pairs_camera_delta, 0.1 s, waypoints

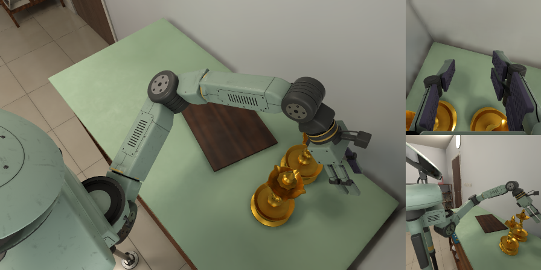R 349 101 665, 60 70 39, -55 72 -44, 52. Base. Camera 901, -1 -52 -85

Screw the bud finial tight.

done
